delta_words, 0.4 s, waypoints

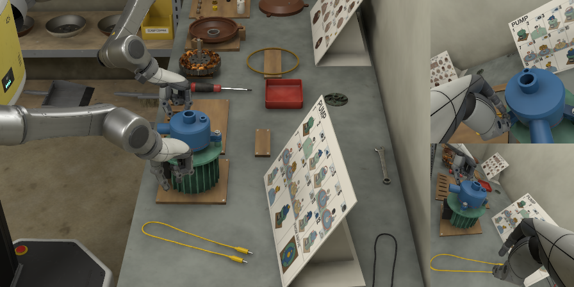R -140 1021 1252, 0 100 0, 75 0 66, 9, tips 16 32 134, 17 69 136, 7 47 81, -11 44 71. L -145 1072 1596, 4 99 -12, -93 -1 -36, 3, tips 16 -37 134, 17 -66 135, 7 -47 73, -11 -44 64. Base. Camera 1246, -2 59 81, 100 4 0

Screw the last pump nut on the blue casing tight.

R right 0 close 1t500500500i500500500m500500500r500500499 L left 1 down 1 near 2 tipaway 1 ccw 36 close 3t502482493i503517493m499500505r500500505 B500500500
